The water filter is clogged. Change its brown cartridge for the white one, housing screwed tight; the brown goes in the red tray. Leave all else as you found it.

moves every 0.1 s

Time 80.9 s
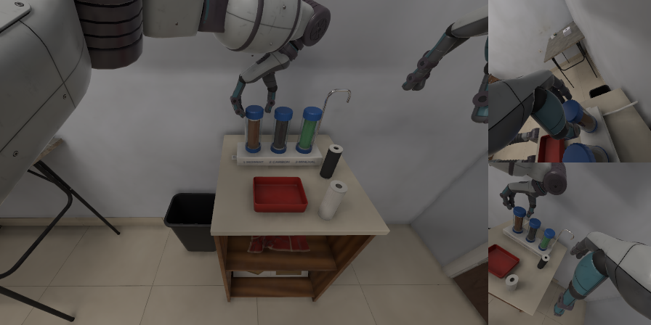C541 R591531335500600500495500600119t521486652i530630654m506630655e665498222 L509563392500600500599500511066t521485653i530399655m505399654e453497319

L500498500501554499500
L500500499501557499500
L500500499501558499500
L500500500501558499500
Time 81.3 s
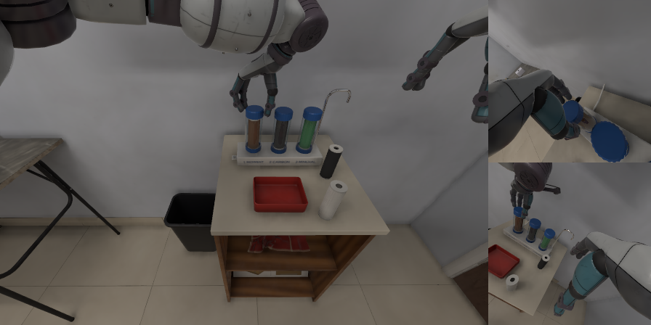C541 R591531335500600500495500600119t521486652i530630654m506630655e666498222 L509562392499600499579500438066t521485653i530399655m505399654e433491316

L499500500500558499500e437503488
L499501500500557499500
L499500499500555498500e441517488
L499500500500552497500e448520489
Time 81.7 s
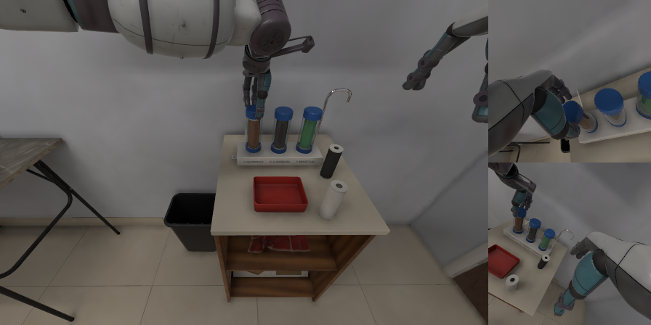C541 R591531335500600500495500600119t521486652i530630654m506630655e666498222 L509562392498600499510500401066t521485653i530399655m505399654e410494312

L499500500500548497500
L499501500500544498500
L499501501500540498500e477529499
L500501501499538498500
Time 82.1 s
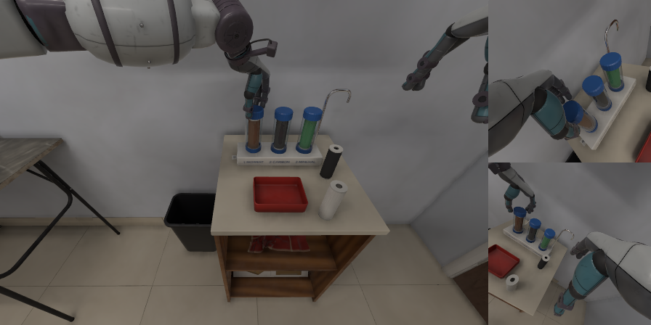C541 R591531335500600500495500600119t521486652i530630654m506630655e666498222 L509562392498600501449500414066t521485653i530399655m505399654e396504310

L500501501499538498500
L499501501499538498500e498527506
L499501501499538499500
L501500501499539499500
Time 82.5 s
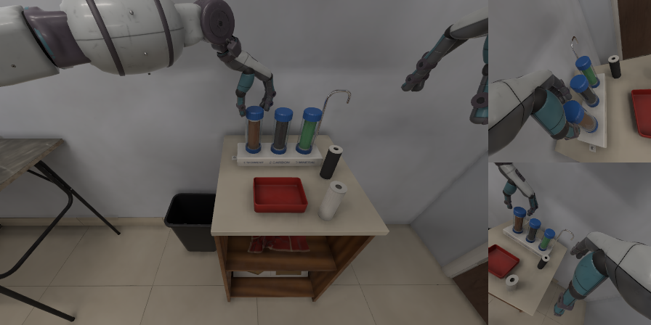C541 R591532335500600500495500600119t521486652i530630654m506630655e666497222 L508563392499600501416500446066t521485653i530399655m505399654e395515312

L501503500498540499500e523529516
L501502501499542500500
L501501500499547500500
L501500500499552500500e557514521
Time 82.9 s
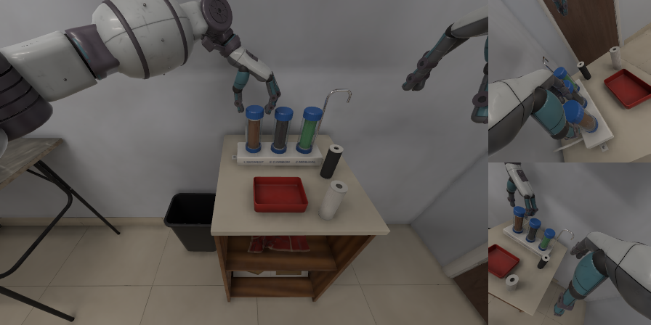C541 R591531335500600500495500600119t521486652i530630654m506630655e666497222 L508562392500600502401500510066t521485653i530399655m505399654e406526319

L501501500498555501500
L502502500499553501500e575497518
L503508499498541501500
L502510499499527502500
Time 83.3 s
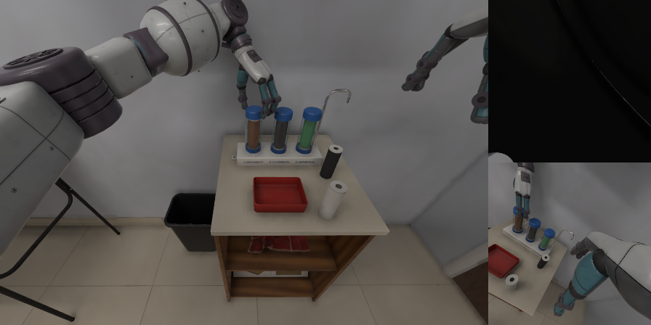C541 R590532335501600500495500600119t521486652i530630654m506630655e665497222 L509564392502600501431501572066t521485653i530399655m505399654e431527325

L500509499499513502500
hold
L499501500
hold
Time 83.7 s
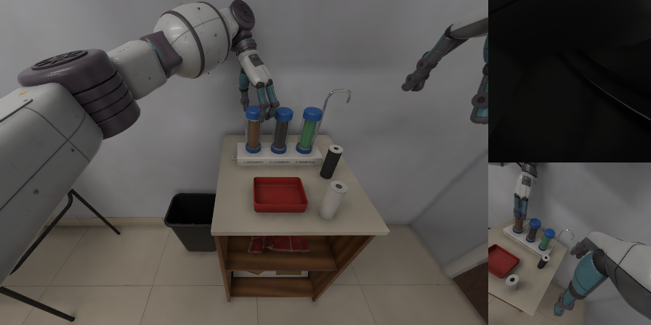C541 R591531335500600500495500600119t521486652i530630654m506630655e666498222 L509566392501600500439500579066t521485653i530399655m505399654e437528326

hold
hold
Lt500496500i499504500m500504500
Lt500492500i499507500m500507500
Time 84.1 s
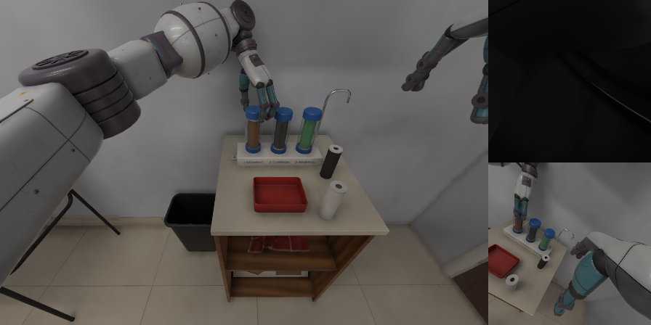C541 R591531335500600500495500600119t521486652i530630654m506630655e666498222 L509566392500600500439500579064t521484653i530400655m505400654e437528326

Lt500490500i500510500m500510500
Lt500490500i500510500m500510500
Lt501492499i500505499m501500499
Lt502479496i500512497m501502498
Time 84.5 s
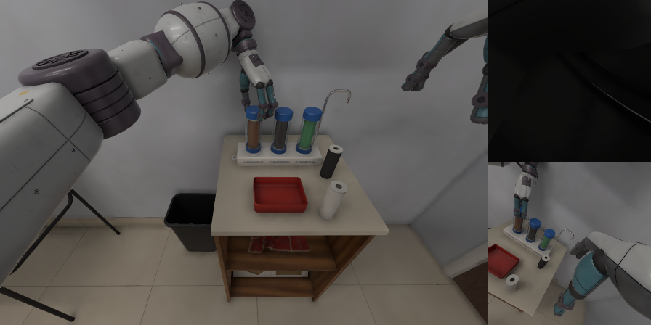C541 R591531335500600500495500600119t521486652i530630654m506630655e666498222 L509566392500600500439500579052t521479653i530406655m505408655e437528326

Lt503467492i500520495m501506497
Lm500508498
L501500499500487500500t503467492i499524495m500511498
L501500499500465501500e452503494
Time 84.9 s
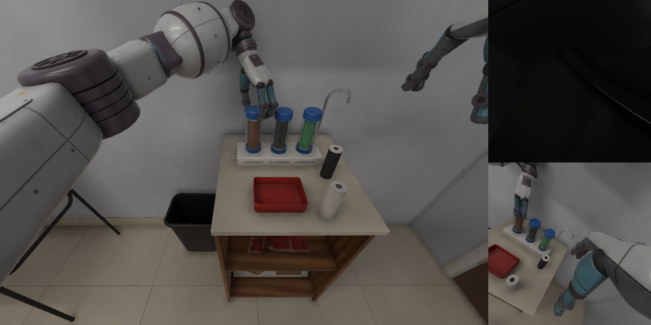C541 R590532335500600500495500600119t521486652i530630654m506630655e665498222 L509566392500600500435500576049t522477653i531407654m506409653e434528325

L499500500500449500500t503466491
L499500500501444499500m500509498e427498483
L500499500501446498500e433488479
L500499500501450498500e445476478
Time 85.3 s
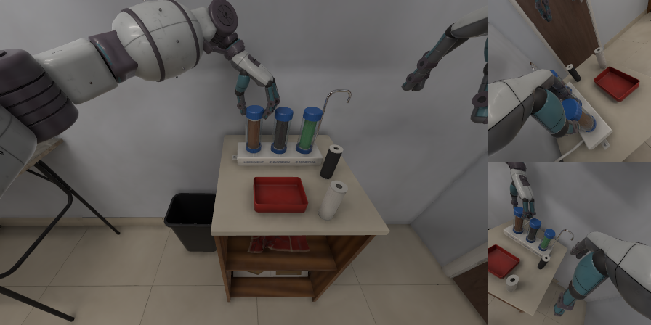C541 R591531335500600500495500600119t521486652i530630654m506630655e666498222 L509566392498600500401498513049t522477653i530407654m505409654e409526320

L500500500501454498500
L500500499501458499500e470469482
L500500499501461499500
L501500500500462499500e491462487
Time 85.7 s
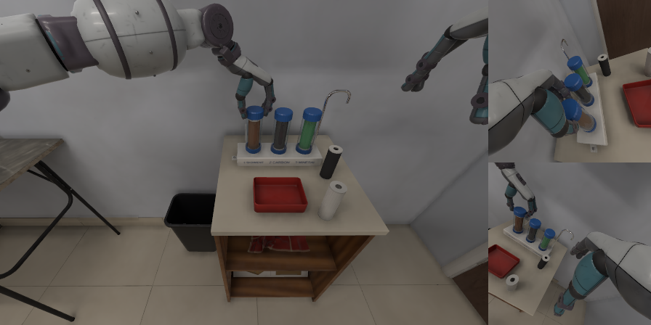C541 R591532335500600500495500600119t521486652i530630654m506630655e666498222 L509566393499600500411499454049t521477653i530407654m505409654e396514313

L501500500500463499500
L501500500501464500500
L501500500501463501500e509472495
L501500500500461501500e511493503
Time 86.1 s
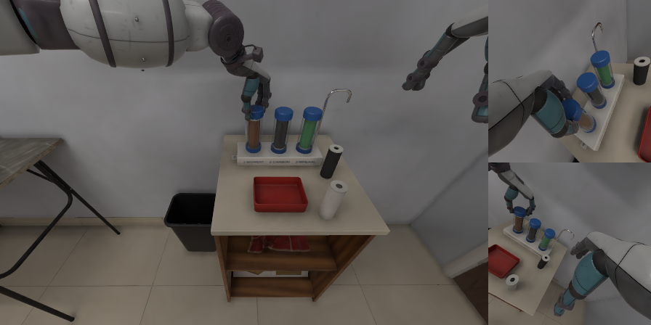C541 R591531335500600500495500600119t521486652i530630654m506630655e666497222 L509565392500600499446500416049t521477653i530407654m505409654e397500309

L501500500500458501500e512516511
L500500500500455501500e521517515
L500500500500449501500
L501500500500445502500
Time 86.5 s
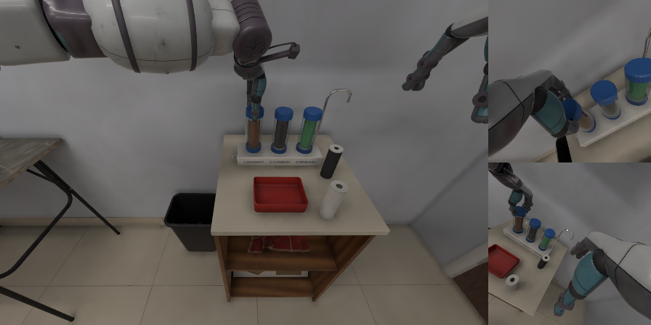C541 R591531335501600500495500600119t521486652i530630654m506630655e666497222 L509565392502600499506499400049t521477653i530407654m505409654e405504314

L501500500500443502500e558487515
L501500500499444502500e563484512
L501500500499444502500e563489510
L501500500499443502500e564496509
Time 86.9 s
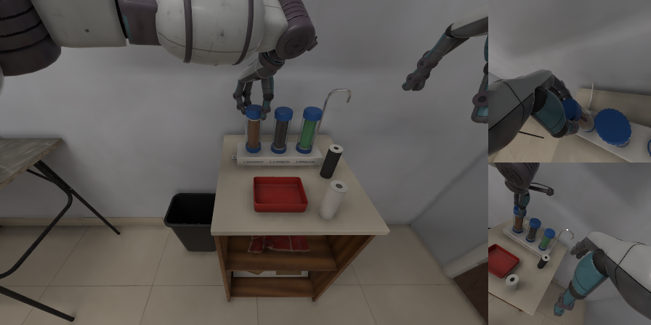C541 R590531335501600500495500600119t521486652i530630654m506630655e665497222 L509565392502600500575499434049t521477653i530407654m505409654e427499319

L501501500499443502500e565494505
L501500500498444502500e565491500
L501500500498445501500e558500500
L501499500499454501500e548502499
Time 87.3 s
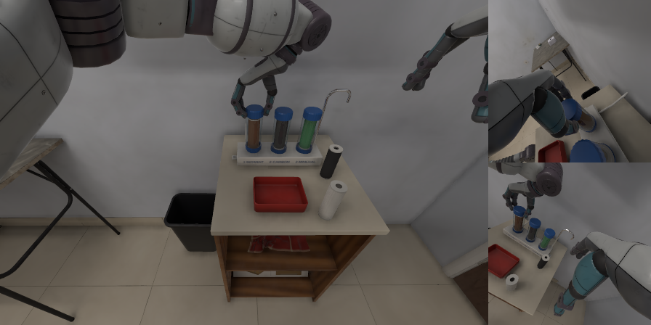C541 R590531335501600500495500600119t521486652i530630654m506630655e665497222 L509565392501600500600499507049t521477653i530407654m505409654e451497320

L500496500499474501500
L500494500e513495497
L499496500500498500500
hold
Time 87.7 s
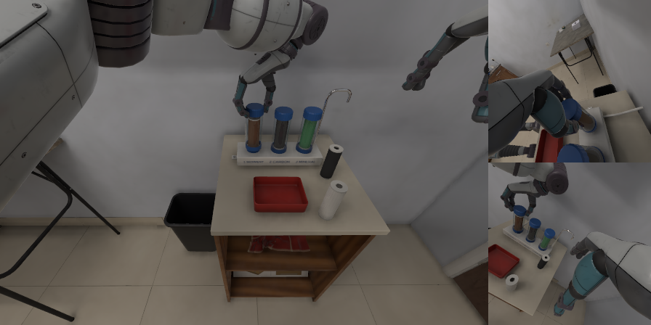C541 R591531335500600500495500600119t521486652i530630654m506630655e665497222 L509563392500600500595500530049t521477653i530407654m505409654e459496319

L501500500500500500500
hold
R497501502t500502501i500498501m500497500 L500497500500504500500
R490503507t500506501i500494501m500494500 L499492500500512500500e487498500
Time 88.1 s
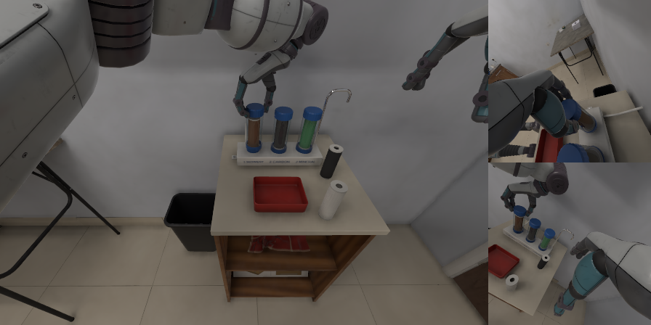C541 R590531335500600500495500600119t521486652i530630654m506630655e665497222 L509563392500600500595500530049t521477653i530407654m505408654e458496319

R481505512t500509501i500491501m500491500 L499483499500524500500e477491498
R473508518500499500500t500510501i500490500m500490500 L499475500500539499500
R466510522t500510500i500491500m500489500 L499466500500550499500
R461512526t500510500i500490500m500489500 L499459499500556499500
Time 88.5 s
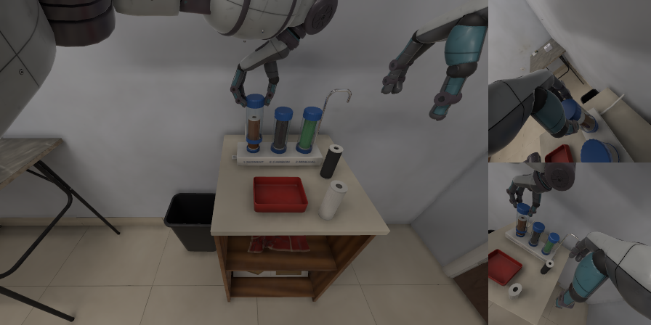C541 R582534341500600499494501600100t522497653i530618655m506619654e658482229 L509556392500600500599500489049t521477653i530407654m505408654e446489316

R457512529501499501500t500511500i500490500m500489500 L500455499501558499500
R456513530501498501500t500510500i500490500m500490500 L499453500501559499500
R456514530501498501500i500497500m500498500 L497455499501559499500
R457514531501498501500t500498500m500499500 L492457498500557498500e431511488
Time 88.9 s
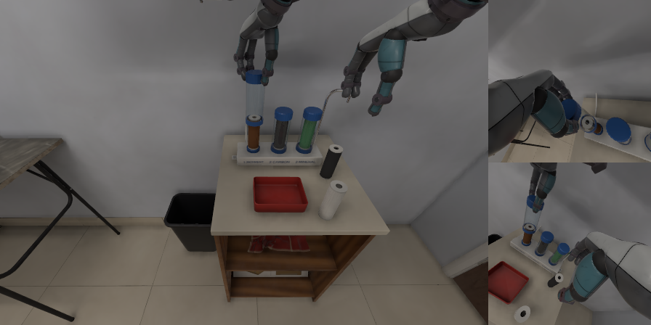C541 R563540354500600499492501600074t522511653i530605655m506606654e644466245 L509536392498600500551500414049t521477653i530407654m505408654e423481310

R457513531501498501500t500499500i500498500m500498500 L482465496500551498500e431520488
R456513531501498500500t500504500m500498500e467488545 L468481494500539498500e434521485
R456513530501498500500t501518499i500490499m500495499e476506550 L459494491500529498500e437520481
R457513530501498501500t500501500i500499500m500499500e481517551 L455501489499525498500e441522480
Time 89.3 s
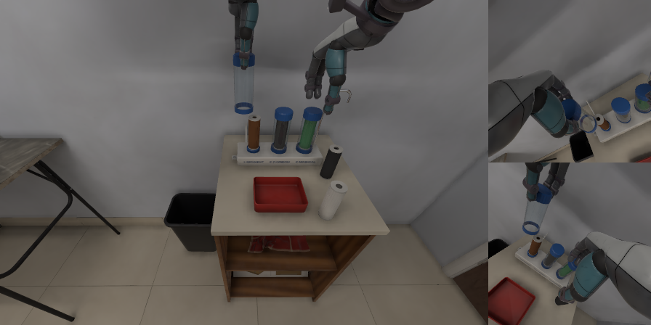C541 R545545367501600499489501599066t522516653i530601655m506604654e631462264 L498527390499600500495500400049t521477653i530407654m505408654e398488304

R458514531501498501500t500497500e482523551 L455501489499524498500e445524478
R457513531501498501500e482527552 L455500489499523499500e451524477
R457513530501498500500e482533551 L454500489499523499500e455524478
R458513529501498500500t500499500e479530547 L454500489499523499500e459525478
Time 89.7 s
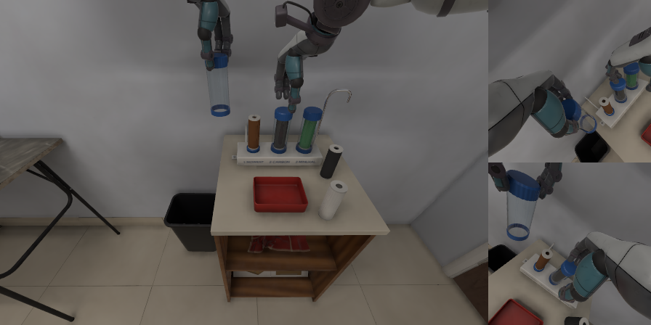C541 R529550378500600500486501599069t522514653i530603655m506603654e623472285 L482527386499600501466500406049t521477653i530407654m505408654e377497295

R461513527e477527541 L455502489499523499500e464525480
R465510524501499501500e478524535 L458500490499521499500e470522482
R471509520501499501500e482523528 L463501491499519499500e476519486
R477507516e485518521 L471500492498516499500e483514489
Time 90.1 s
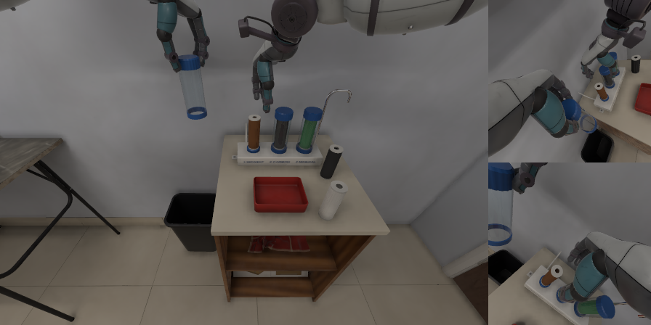C541 R513555389500600500484500599069t522513653i530603655m506603654e614482300 L463527381500600501436501423049t521477653i530407654m505408654e365506288

R484506511e488514516 L479500494498511500500
Re495508508 L489500497499506500500
hold
R501500499
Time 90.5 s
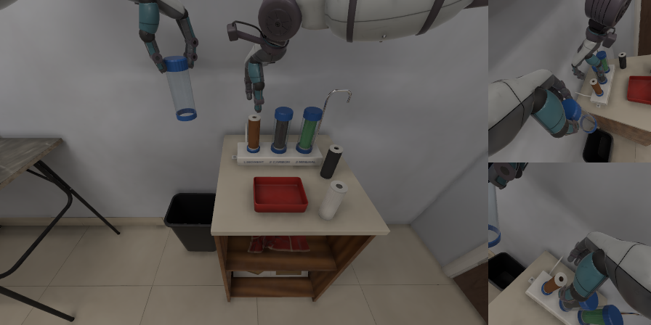C541 R508557392500600500484500599069t522513653i530603655m506603654e611486304 L457527380500600501428500431049t521477653i530407654m505408654e362508285

L501499500
R500503500t500503500i500498500m500497500
R499511500t500506500i500494500m500494500
R499520500t500509500i500491500m500491500
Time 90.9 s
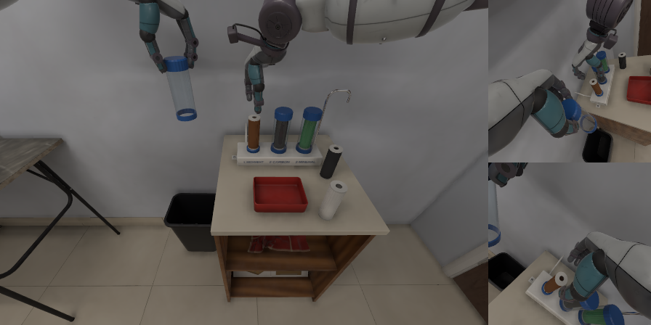C541 R508558392500600500484500599065t522516653i530600655m506601655e611486305 L457527380500600500428500430049t521477653i530407654m505408654e362508286

R499529500t500511500i500489500m500489500e502520509
R499531500t500510500i500489500m500489500e506530511
R500531500t500510500i500489500m500489500e504527510
R500524501t500510500i500489500m500489500
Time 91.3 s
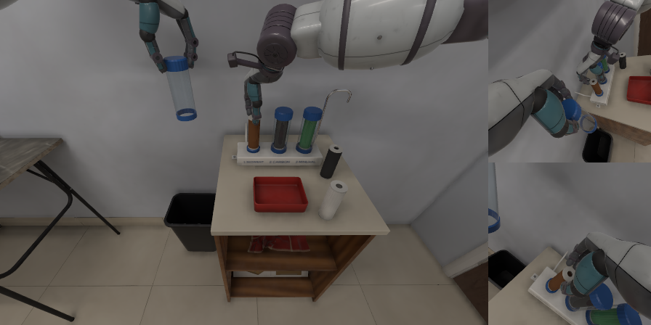C541 R508570392500600500484500599038t522528653i530587655m506587655e612495308 L457527380500600500428500430049t521477653i530407654m505408654e362508286

R500518500t500510500i500494500m500495500
R499512499t500502499i500497499m500499499
R500508499t501514496i500490497m500495498
Rt502526491i500482494m500490496
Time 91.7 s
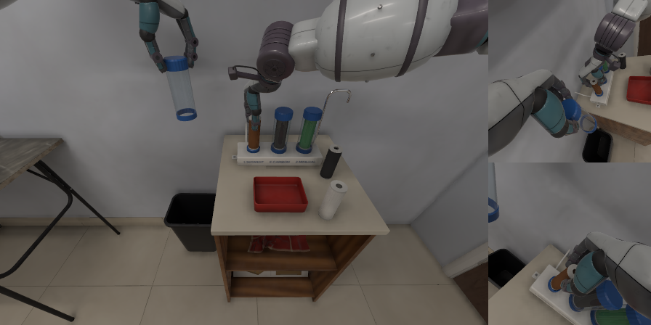C541 R508575392500600501484499599031t522531653i530582655m506584654e612497310 L457527380500600500428500430049t521477653i530407654m505408654e362508286

Rt502532489i499480493m501488496
Rt502530490i499480493
Rt502531490i499479493m501486496
hold
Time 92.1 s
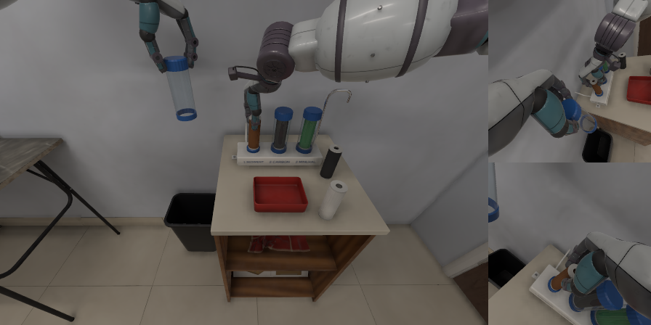C541 R508575392500600501484499599028t522534653i530581654m506584654e612497310 L457527380500600500428500430049t521477653i530407654m505408654e362508286

hold
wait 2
R501500500
R501494500
R501485499t502530490i499481494
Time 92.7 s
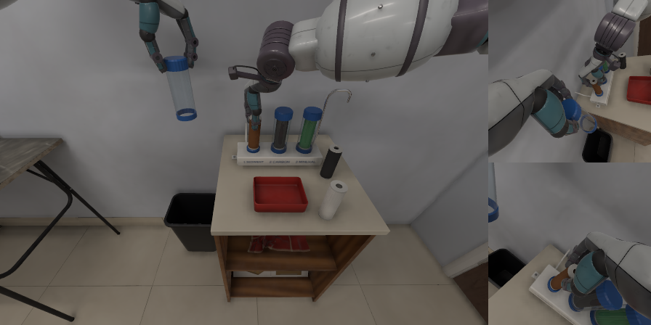C541 R508575392500600501484499599028t522533653i531580654m506584655e612497309 L457527380500600500428500430049t521477653i530407654m505408654e362508286

R501474497499499500500t501523493i499485496m501489496
R503472488t501522494i499486496m501490496
R509478472500499500500e519492484
R515489458500498500500e528496479
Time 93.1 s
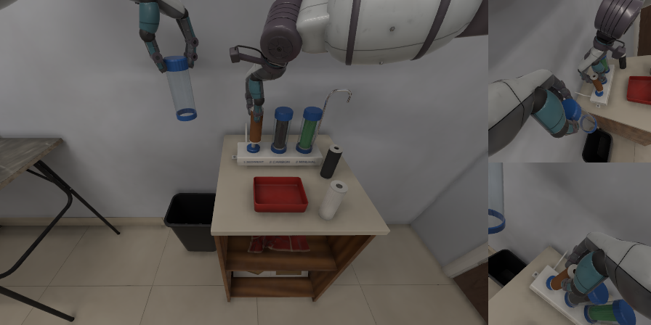C541 R509565387500600500483500599029t522532653i531580654m506583655e615493305 L457527380500600500428500430049t521477653i530407654m505408654e362508286

R519498451500498500500t501524493e532499476
R519503448499497500500t502528491i499483494m500488496e532501475
R518506447499497500500t502531490i499481494m500487496e532503474
R518507447499497500500t503532489i499480493m501487495e529506475
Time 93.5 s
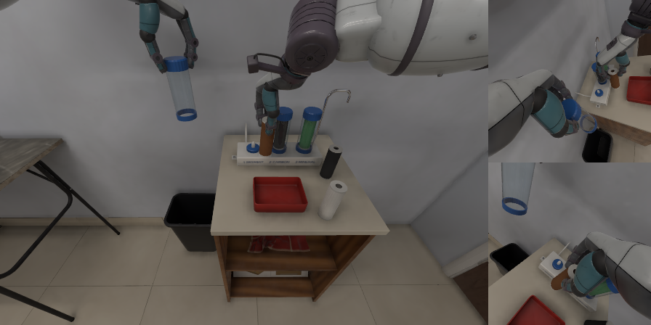C541 R516565369500600501480499598028t522533653i531579654m505583654e628493295 L457527380500600500428500430049t521477653i530407654m505408654e362508286

R517508449499497499500i499481493e528502474 Li498523494m502510497
R516509453e523500476
R514513460499498500500
R511517469
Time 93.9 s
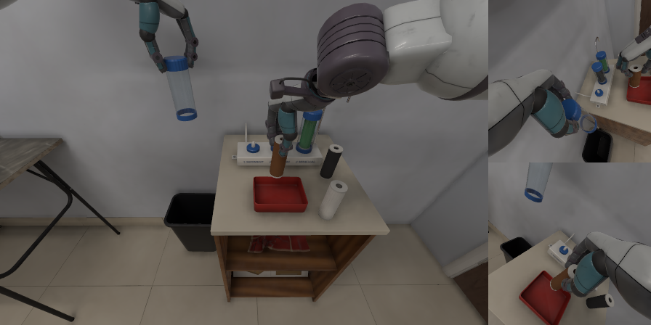C541 R523569348500600501476499597028t522533653i531579654m506583655e639494285 L457527380500600500428500430049t521477653i530407654m506408654e362508286

R506520482
R502518492499499499500
R501511498
hold
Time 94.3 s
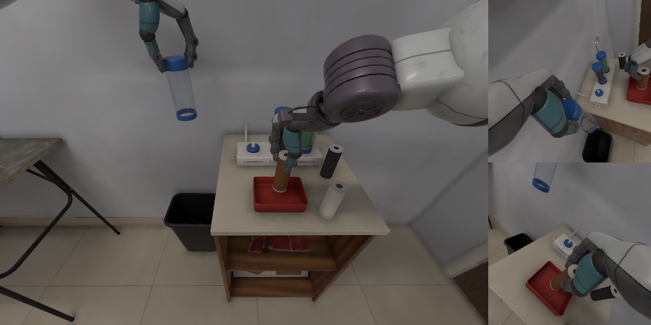C541 R525576342500600501475499597028t522533653i531579654m506583655e641497284 L457527380500600500428500430049t521477653i530407654m506408654e362508286

R500500500499500500500
hold
hold
R500506500
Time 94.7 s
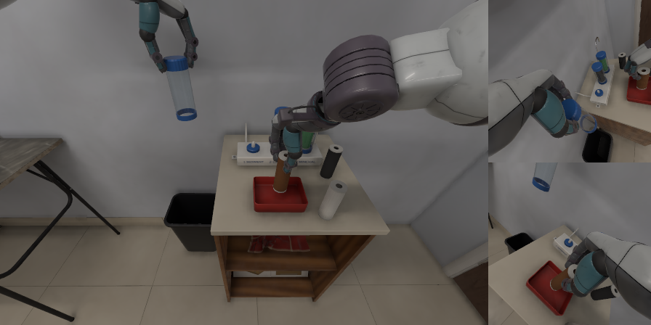C541 R525576343500600500475500597028t522533653i531579654m506583655e641497284 L457527380500600500428500430049t521477653i530407654m506408654e362508286

R500513500
R500519500
R500521501
R500519501e501512506
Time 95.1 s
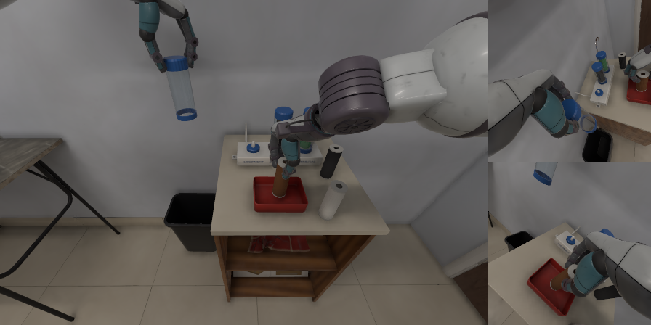C541 R525582343500600500475500597028t522533653i531579654m506583655e640499286 L457527380500600500428500430049t521477653i530407654m506408654e362508286

R500515501e501511505
R500510500e501507503
R500506500e500504502
R500502500e501500500
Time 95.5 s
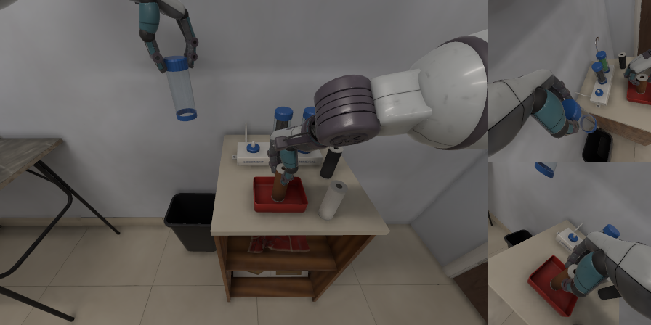C541 R525587343500600500475500597028t522533653i531579654m506583655e640503288 L457527380500600500428500430049t521477653i530407654m506408654e362508286

hold
hold
hold
Rt502517496i499490498m500493498
Rt499500500i500499500m500499500
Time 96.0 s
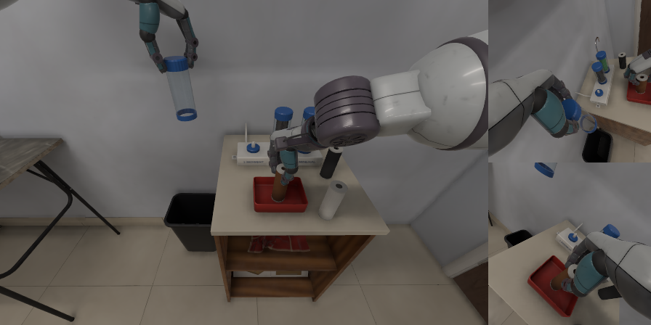C541 R525587343500600500475500597028t522532653i531579654m506583655e640503287 L457527380500600500428500430049t521477653i530407654m506408654e362508286

Rt500499500i500501500m500501500
R500501500
Rt500501500i500501500m500501500
Rt500500499i500501500m500501500
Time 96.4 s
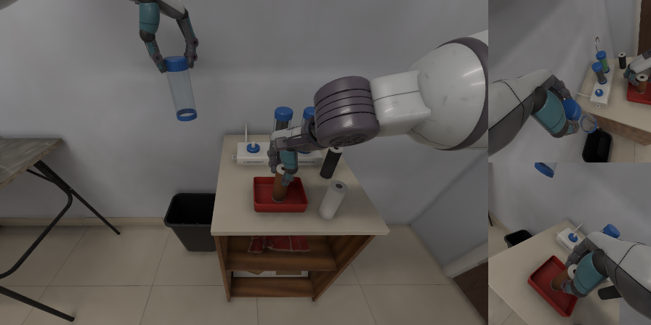C541 R525587343500600500475500597033t522530653i531581655m506585655e640503288 L457527380500600500428500430049t521477653i530407654m506408654e362508286

Rt500496500i500505500m500505500
Rt500492500i499511500m500509500
Rt500490500i499514499m500511499
Rt500490500i499512500m500510500
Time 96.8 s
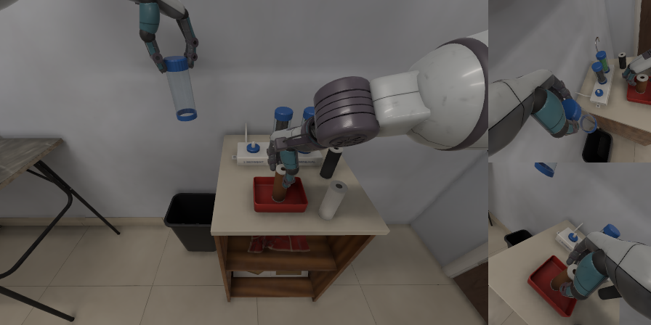C541 R525588343500600500475500597053t522521653i530594654m506595654e640503288 L457527380500600500428500430049t521477653i530407654m506408654e362508286

Rt500490500i500511500m500510500
Ri500508500
hold
Rt500498500m500501500
hold
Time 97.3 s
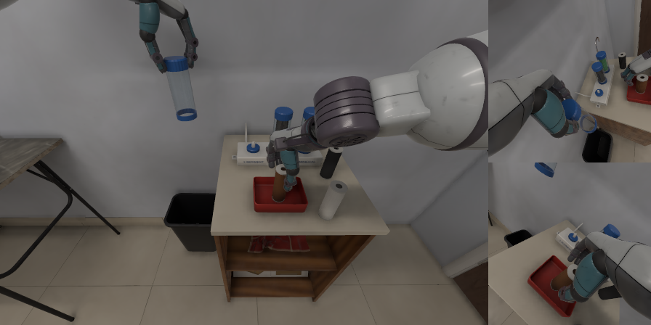C541 R525588343500600500475500597069t521513653i530603654m506603655e640503288 L457527380500600500428500430049t521477653i530407654m506408654e362508286

hold
R500496500
R500490500
R500481500
R501473499
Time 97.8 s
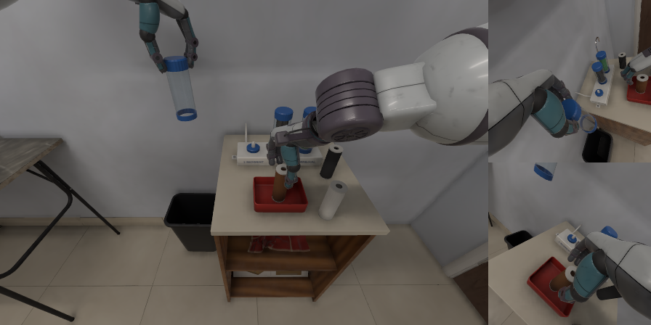C541 R525585343500600500475500597070t521513653i530603654m506603655e640501286 L457527380500600500428500430049t521477653i530407654m506408654e362508286

R508470495500499500500
R521471489
R535478483500498500500e534513459
R543488479500497500500
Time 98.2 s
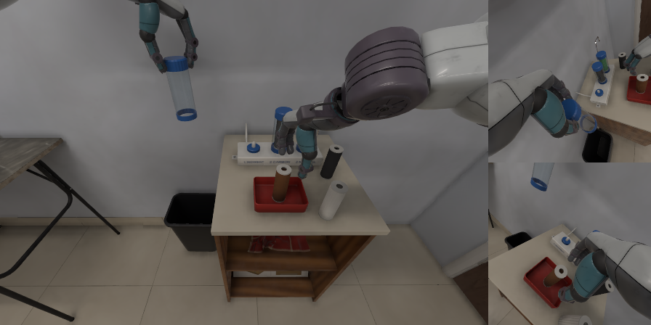C541 R532572339500600500473500596070t521513653i530604654m506603655e648500275 L457527380500600500428500430049t521477653i530407654m506408654e362508286

R546495478500496500500
R545497479500496500500
R540501481499497500500
R533507484499498500500
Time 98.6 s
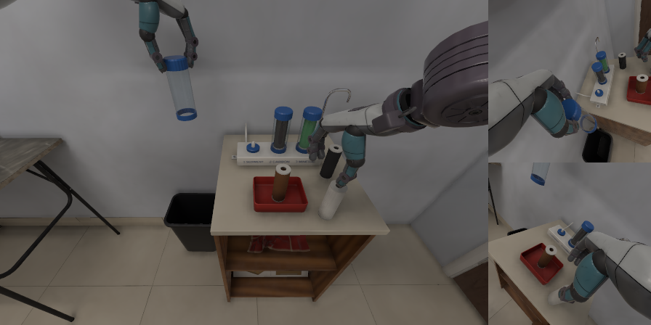C541 R550571331500600501468499595070t521513653i530604654m506603655e663513254 L457527380500600500428500430049t521477653i530407654m506408654e362508286

R523514489499498500500
R513518494
R505516498
hold
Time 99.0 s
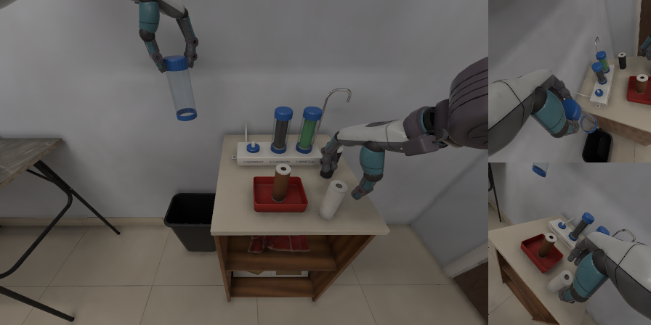C541 R557577327499600500467500594070t521513653i530604654m506603655e667521245 L457527380500600500428500430049t521477653i530407654m506408654e362508286

hold
R500500500
hold
hold
R501507501t500503500i500498500m500498500
